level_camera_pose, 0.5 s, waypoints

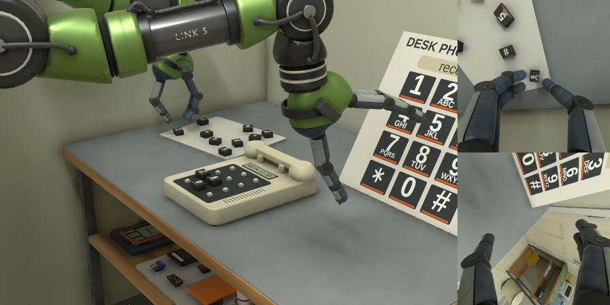R 191 327 849, 71 68 17, 66 -73 16, 126, tips 0 -75 146, 12 74 147, -12 74 147. L -124 446 1418, 5 100 3, -94 5 -35, 25, tips 0 22 145, 12 -20 146, -12 -20 147. Base. Camera 1339, -1 35 93, 100 3 0
R548582462571568517566427516126t500500500i500500500m500500500 L469611605505600503406505465025t500500500i500500500m500500500 B500500500

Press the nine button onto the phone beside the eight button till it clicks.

R547582462572568517566426515126 L469613606501600500406501465025
